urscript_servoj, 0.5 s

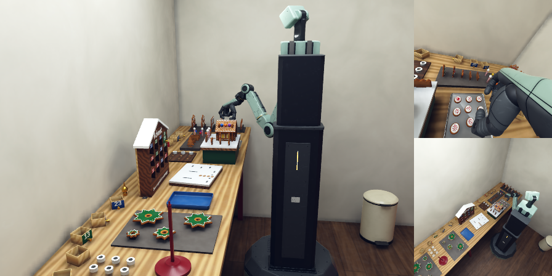R joints -43 21 118 21 -104 0, 396 440 1031, -21 12 -97, 51 86 0, 26, tips 22 25 129, 22 88 130, 8 52 89, -13 49 80. Torso joints 670. Base. Camera -2058 178 1611, 95 16 -28, 16 -99 -2
servoj([-0.7541, 0.3620, 2.0608, 0.3674, -1.8097, 0.0052])
rq_move(198)
set_thumb([0.022, 0.025, 0.129])
set_index([0.022, 0.088, 0.130])
set_middle([0.008, 0.052, 0.089])
set_ring([-0.013, 0.049, 0.080])
set_torso([0.670])
set_base([0.000, 0.000, 0.0000])

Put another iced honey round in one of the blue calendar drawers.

servoj([-0.7546, 0.3682, 2.0674, 0.3682, -1.8212, 0.0101])
set_middle([0.008, 0.052, 0.090])
set_torso([0.618])
set_base([0.000, 0.000, -0.0003])
